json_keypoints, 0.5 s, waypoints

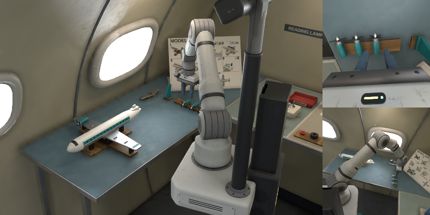R 342 -534 70, 0 0 -100, 95 -30 0, 39. Base. Camera -248 1312 1080, 32 -81 -49, -93 -37 0
{"arm": {"points": [341.5, -534.1, 190.4, 313.7, -525.2, 70.4, 369.7, -543.0, 70.5]}, "base": [0.0, 0.0, 0.000]}

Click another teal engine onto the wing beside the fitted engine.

{"arm": {"points": [343.3, -534.0, 155.8, 314.3, -525.1, 36.0, 370.4, -543.0, 35.6]}, "base": [-0.1, 0.0, 0.000]}
